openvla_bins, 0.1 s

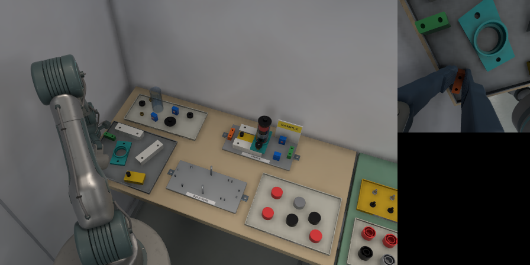R -382 93 1502, 2 61 79, 53 67 -53, 15. Base. Camera 1261, -2 -61 -79

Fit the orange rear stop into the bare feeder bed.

130 124 122 128 133 135 0 128 128 128
